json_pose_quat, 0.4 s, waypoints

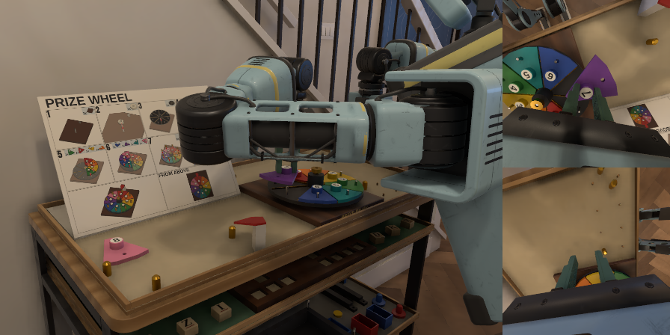R 450 -141 139, 0 0 -100, -100 0 0, 33. L 420 197 120, 0 1 -100, 51 86 1, 24. Base. Camera -234 851 408, 73 -61 -30, -64 -77 2
{"right": {"position": [0.450, -0.141, 0.139], "rotation": [0.002, 0.706, -0.708, 0.000], "gripper": 0.033}, "left": {"position": [0.420, 0.197, 0.120], "rotation": [0.001, -0.267, -0.964, -0.005], "gripper": 0.024}, "base": [0.000, 0.000, 0.000]}

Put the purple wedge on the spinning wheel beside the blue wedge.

{"right": {"position": [0.450, -0.141, 0.140]}, "left": {"position": [0.432, 0.146, 0.097], "rotation": [-0.002, -0.379, -0.925, -0.003], "gripper": 0.013}}
